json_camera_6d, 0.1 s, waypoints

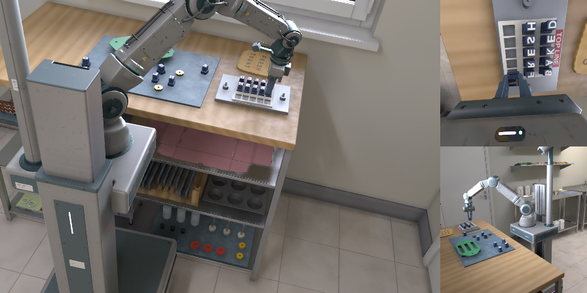R 175 -208 1637, -19 68 71, 16 -69 70, 20. Base. Camera 971, 11 -75 -65
{"arm": {"position": [0.175, -0.208, 1.637], "rotation": [-0.968, -0.250, -0.024, 0.162, -0.693, 0.703], "gripper": 0.020}, "base": [0.000, 0.000, 0.000]}

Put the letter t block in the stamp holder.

{"arm": {"position": [0.179, -0.206, 1.637], "rotation": [-0.965, -0.261, -0.010, 0.179, -0.689, 0.703], "gripper": 0.000}, "base": [0.000, 0.000, 0.000]}
